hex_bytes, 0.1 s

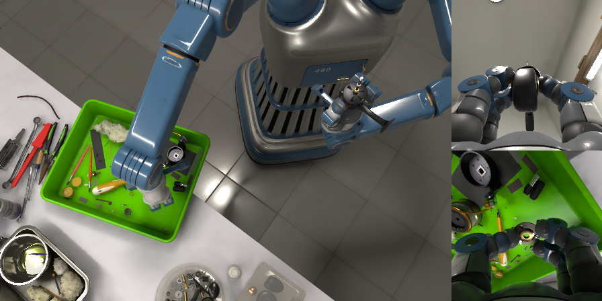R -167 819 180, -4 100 5, 36 7 -93, 17, tips 0 -20 108, 15 19 109, -15 19 109. L 228 589 293, -19 -98 -8, -77 20 -60, 22, tips 0 23 115, 15 -22 117, -15 -22 117. Camera 901, 0 95 31, 100 0 0

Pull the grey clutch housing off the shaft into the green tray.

807803849800800800FB6800800800800800800800800800800800800800800800EFC800800800800800800800800800
